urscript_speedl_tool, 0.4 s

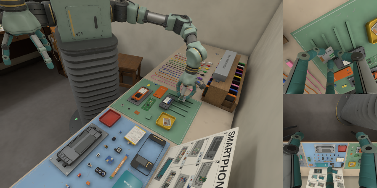R -351 270 485, 0 100 0, 89 0 45, 142, tips 0 -82 147, 71 41 147, -71 41 147. L 262 537 623, -5 99 -11, -49 -12 -86, 29, tips 0 20 145, 21 -10 146, -21 -10 147. Base. Camera 584, 4 65 76, 100 -6 0

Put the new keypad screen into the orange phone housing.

speedl(in_tool([0.001, 0.000, 0.000, 0.00, 0.00, 0.00]), a=5) # right
rq_move(0) # right
set_thumb([0.000, 0.000, 0.000]) # right
set_index([0.000, 0.000, 0.000]) # right
set_middle([0.000, 0.000, 0.000]) # right
speedl(in_tool([-0.205, 0.094, 0.009, -0.20, -0.03, 0.04]), a=5) # left
rq_move(230) # left
set_thumb([0.000, 0.000, 0.000]) # left
set_index([0.000, 0.000, 0.000]) # left
set_middle([0.000, 0.000, 0.000]) # left
set_base([0.000, 0.000, 0.000])
